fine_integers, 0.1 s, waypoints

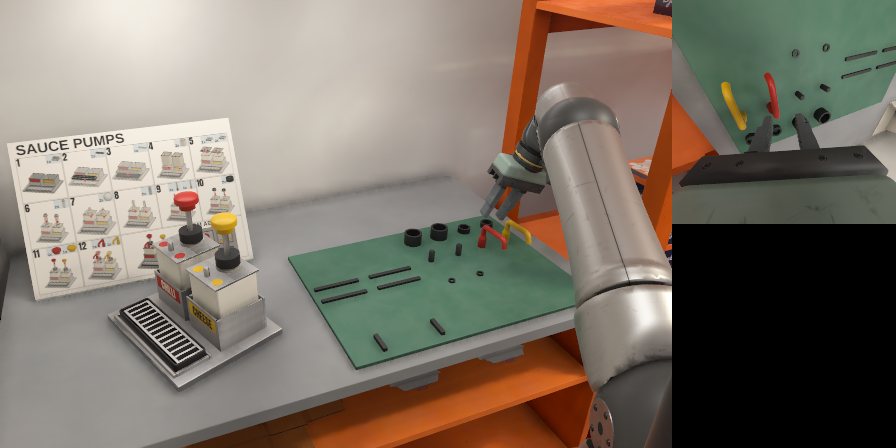R 683 -307 903, 21 33 -92, 2 94 35, 32. Camera -176 382 1458, 81 -32 -48, -37 -93 -1
68301,-30748,90284,890,28865,5134,3211

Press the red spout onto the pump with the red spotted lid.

68190,-30793,88474,1019,28892,5135,3211
